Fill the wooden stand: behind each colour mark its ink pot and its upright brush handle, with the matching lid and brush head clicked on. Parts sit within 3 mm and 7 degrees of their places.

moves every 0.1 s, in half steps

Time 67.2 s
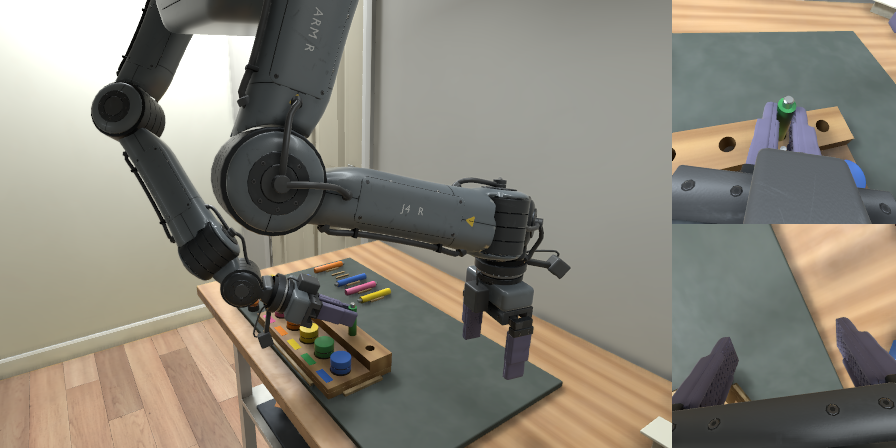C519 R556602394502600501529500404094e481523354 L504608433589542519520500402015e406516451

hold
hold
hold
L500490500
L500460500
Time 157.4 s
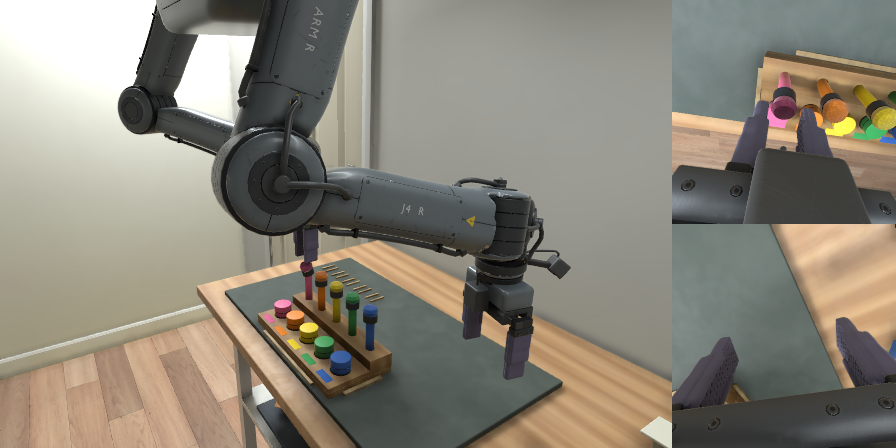C519 R556602394502600501529500404094e481523354 L481592468500600500553500415023e397517493

hold
hold
hold
hold
L500508500
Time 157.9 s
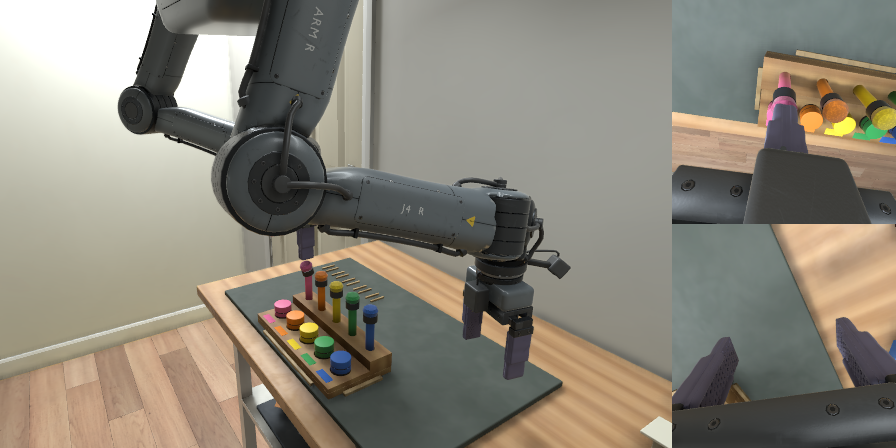C519 R556602394502600501529500404094e481523354 L481593468500600500553500415000e397517493

L500516500
L501520501
L503518503
L503522506
L502528509
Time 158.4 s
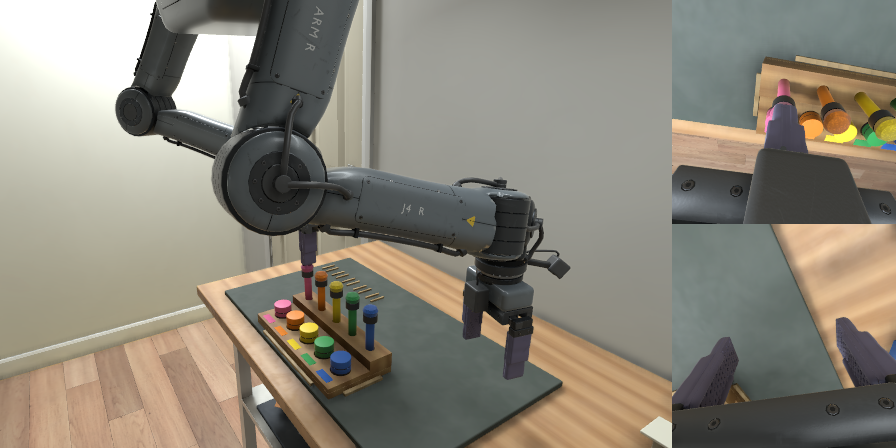C519 R556602394502600501529500404094e481523354 L482596469500600500553500415000e398518490

L502526509
L498532507
L496534504
hold
hold
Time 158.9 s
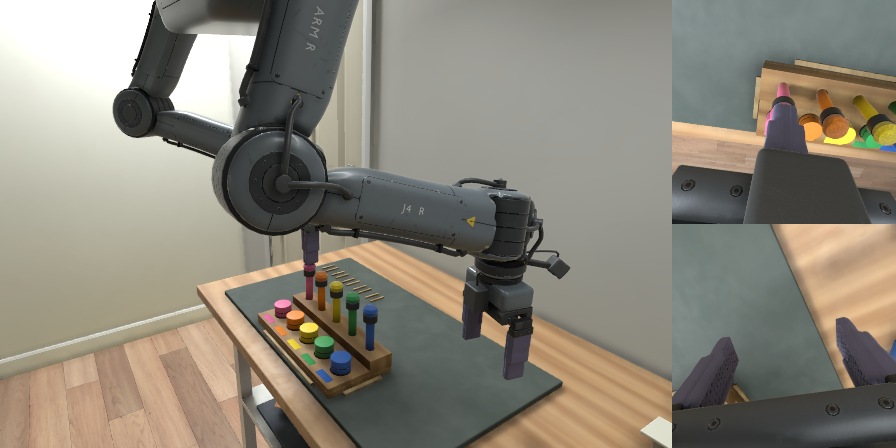C519 R556602394502600501529500404094e481523354 L483596470500600499553499415000e398518487

L492510497
L488488489
L492462491
L500440500501500499540
L521430514501502499540
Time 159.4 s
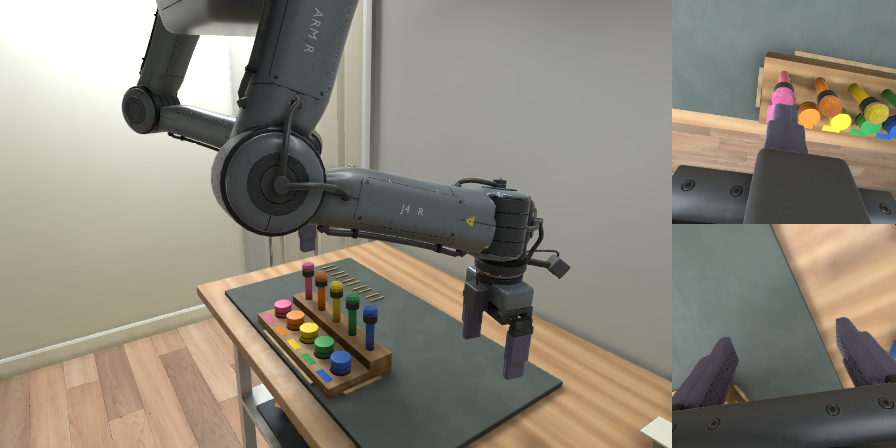C519 R556602394502600501529500404094e481523354 L482588469500600500553500415000e398517496

L538430525500500500540
L543446526499500501540
L536464522499500501540
L521482514500500500540
L508496506501500499540
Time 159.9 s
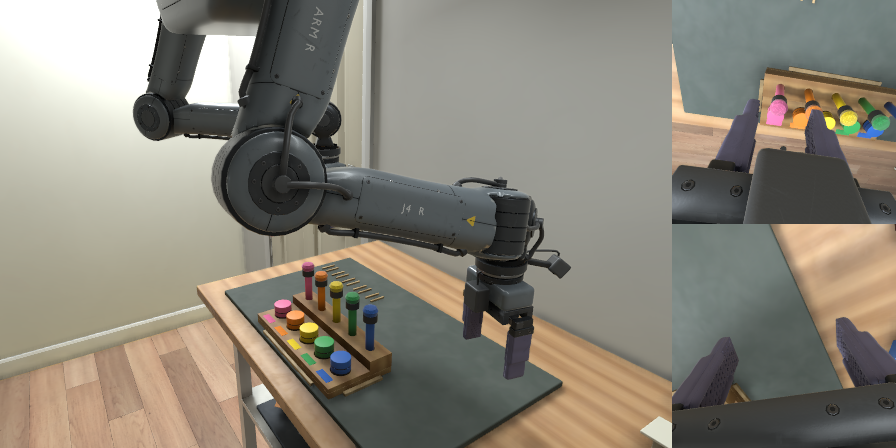C519 R556602394502600501529500404094e481523354 L491575474500600500553500415046e404520496

L500502500500500500540
L500502500500500500533
L500500500
hold
hold
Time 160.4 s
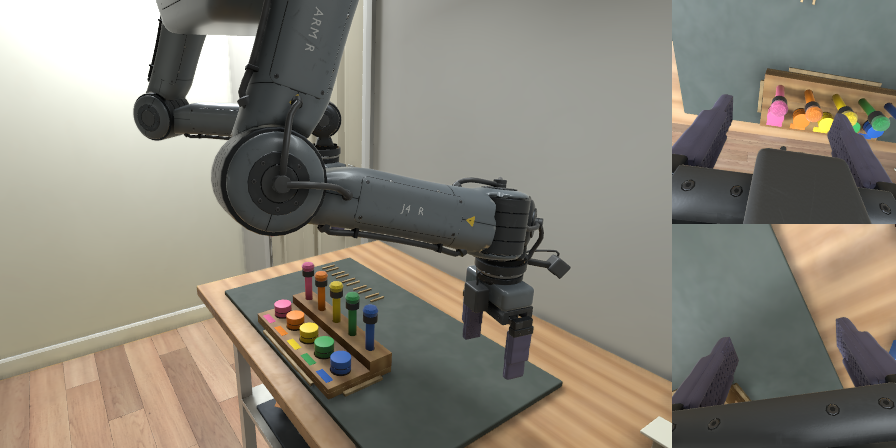C519 R556602394502600501529500404094e481523354 L491575474500600500553500415094e404520496

hold
hold
hold
hold
hold
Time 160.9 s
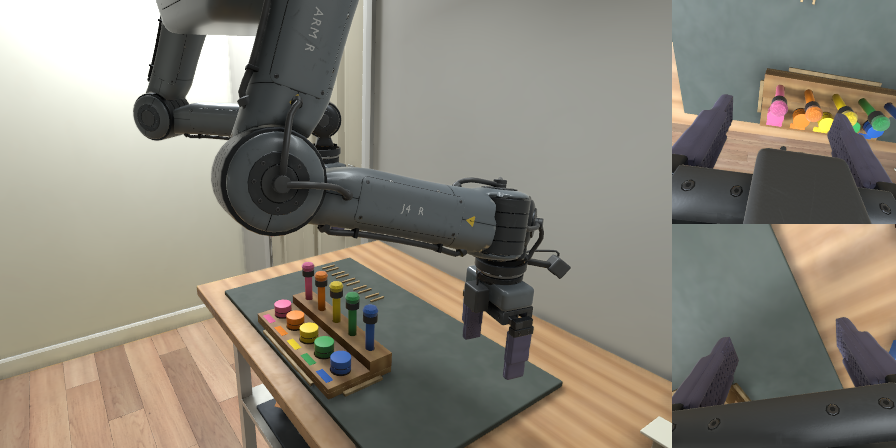C519 R556602394502600501529500404094e481523354 L491575474500600500553500415094e404520496

done
